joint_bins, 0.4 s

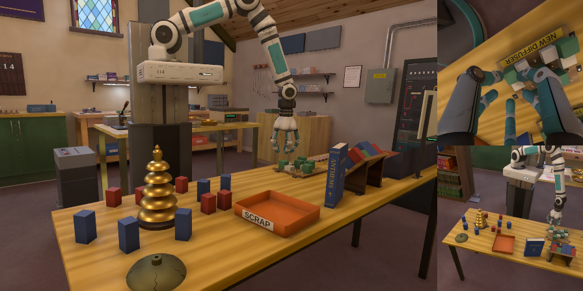R joints -67 59 98 2 22 47, 261 476 817, -1 0 -100, 95 31 -1, 47, tips 0 -31 147, 30 -10 147, 18 25 147, -18 26 147, -30 -9 146. Torso joints 813. Camera 1189 -279 1055, -89 41 -19, 42 91 2

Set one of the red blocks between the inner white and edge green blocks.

151 109 181 122 95 96 76 128 128 128 128 128 128 128 128 128 127 128 128 128 128 128 128
